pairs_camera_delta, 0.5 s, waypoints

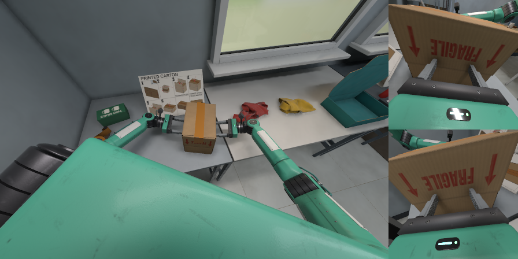R 135 -3 797, -97 6 22, 8 -83 55, 79. L -69 -18 804, 98 18 14, -7 83 -55, 80. Base. Camera 1565, 0 -55 -83

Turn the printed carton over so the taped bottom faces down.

R: position x=-8 y=-8 z=-14 rotation rx=-3.4 ry=-0.1 rz=+0.7 | L: position x=+5 y=-8 z=-14 rotation rx=-4.0 ry=-0.5 rz=+0.1 grip=-1 | base forward=+0 left=+0 turn_left=+0.0
